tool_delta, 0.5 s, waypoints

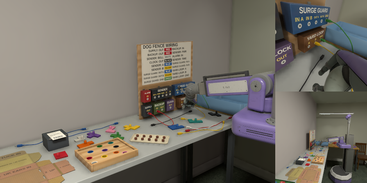R 329 545 1784, -38 88 28, 63 3 77, 7, tips 15 29 122, 15 67 123, 6 35 85, -8 31 78, -18 32 70. Base. Camera 626, -1 22 97, 100 3 0

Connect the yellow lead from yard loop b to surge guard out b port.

R473440514508494486501t500500500i500500500m500502502r500500500l500500501 B500500500
